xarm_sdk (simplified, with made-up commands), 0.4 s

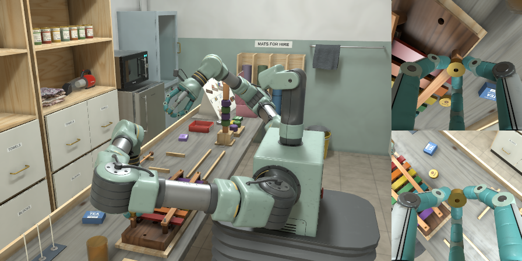R 492 -251 299, 52 53 -67, 38 -85 -37, 20, tips 0 -18 146, 17 9 145, -15 9 145. L 457 144 92, 0 0 -100, 40 92 0, 19, tips 0 18 146, 16 -9 145, -15 -8 146. Base. Camera -51 1041 665, 31 -90 -30, -95 -32 -1
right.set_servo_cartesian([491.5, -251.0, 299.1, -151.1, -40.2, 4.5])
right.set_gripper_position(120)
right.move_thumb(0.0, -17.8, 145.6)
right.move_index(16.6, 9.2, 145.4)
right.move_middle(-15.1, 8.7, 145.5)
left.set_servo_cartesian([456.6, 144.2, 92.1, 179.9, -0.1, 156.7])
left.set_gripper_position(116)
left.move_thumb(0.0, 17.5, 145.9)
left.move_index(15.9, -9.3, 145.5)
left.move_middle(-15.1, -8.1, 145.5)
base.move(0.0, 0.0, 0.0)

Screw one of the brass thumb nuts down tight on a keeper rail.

right.set_servo_cartesian([491.1, -250.9, 299.5, -151.1, -40.2, 4.5])
right.set_gripper_position(31)
right.move_thumb(1.0, -6.9, 140.1)
right.move_index(1.9, -0.4, 137.1)
right.move_middle(-2.4, 2.9, 138.9)
left.set_servo_cartesian([456.6, 143.8, 93.5, 179.9, -0.3, 126.8])
left.set_gripper_position(89)
left.move_thumb(0.0, -9.1, 128.4)
left.move_index(-15.8, 9.8, 119.2)
left.move_middle(15.9, 8.1, 120.8)
base.move(0.0, 0.1, 0.0)
